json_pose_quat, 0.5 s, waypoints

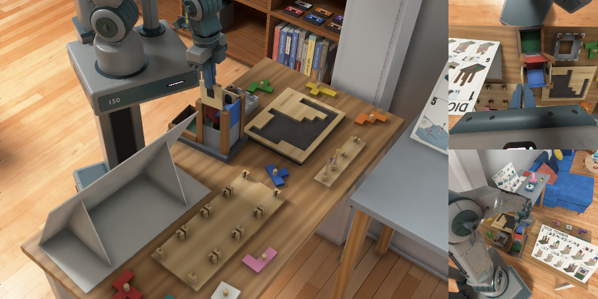R 409 138 254, 6 4 -100, -51 86 0, 4. Base. Camera 1383 -311 1079, -63 32 -71, 44 90 1
{"arm": {"position": [0.409, 0.138, 0.254], "rotation": [0.036, -0.264, 0.964, 0.011], "gripper": 0.004}, "base": [0.000, 0.000, 0.000]}

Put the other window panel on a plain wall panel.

{"arm": {"position": [0.411, 0.140, 0.246], "rotation": [0.022, -0.264, 0.964, 0.007], "gripper": 0.000}}
